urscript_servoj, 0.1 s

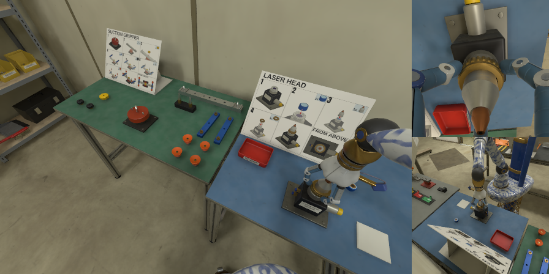R joints 27 27 63 108 -27 62 -115, 441 165 124, 0 1 -100, -95 31 0, 51, tips 0 -33 146, 30 17 146, -28 17 146. Torso joints 496. Base. Camera -8 210 668, 44 49 -75, 75 -66 0
servoj([0.4625, 0.4669, 1.0931, 1.8821, -0.4639, 1.0776, -2.0150])
rq_move(163)
set_thumb([0.000, -0.033, 0.146])
set_index([0.030, 0.017, 0.146])
set_middle([-0.028, 0.017, 0.146])
set_torso([0.496])
set_base([0.000, 0.000, 0.0000])

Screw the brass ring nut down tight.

servoj([0.3850, 0.4027, 0.9695, 1.8869, -0.3773, 1.0456, -1.5927])
rq_move(190)
set_thumb([0.000, -0.007, 0.135])
set_index([-0.003, -0.002, 0.127])
set_middle([0.003, -0.002, 0.129])
set_base([0.000, 0.000, 0.0001])
